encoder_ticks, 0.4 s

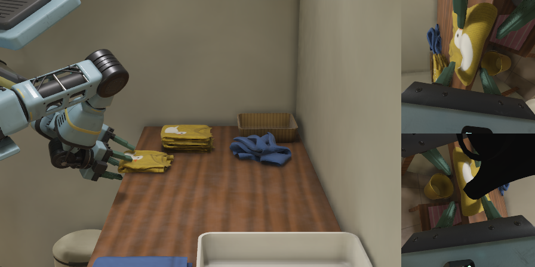R joints 138 -7 -140 120 -154 88 75, 502 -15 11, 90 7 -42, 43 -25 87, 58. L joints 85 41 -79 122 9 -55 -27, 545 62 16, 75 -44 -50, -43 24 -87, 58. Torso joints 328. Base. Camera -116 -1616 649, 46 83 -30, 87 -49 -2
3617,1969,455,3412,296,3046,2903,58,3015,2514,1155,3431,2148,1425,1742,58,328,0,0,2048

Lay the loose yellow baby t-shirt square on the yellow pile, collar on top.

3618,1969,455,3411,296,3046,2902,54,3016,2514,1156,3432,2149,1423,1742,54,328,0,0,2048
